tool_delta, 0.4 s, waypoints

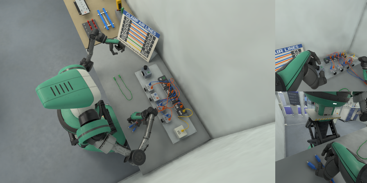R -29 1384 266, -19 87 -45, -93 -1 37, 13, tips 17 27 106, 17 67 108, 6 44 74, -10 40 66, -22 39 60. L -126 1101 730, 37 71 -60, -92 20 -34, 12, tips 17 -28 106, 17 -67 108, 7 -44 74, -10 -40 66, -21 -39 59. Base. Camera 1425, 0 93 37, 100 0 0

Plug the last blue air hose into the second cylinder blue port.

R491501521501502499501t500500500i500500500m500500500l500500500 L500500500500500500499t500500500i500500500m500500500r500500500l501499500 B500500500
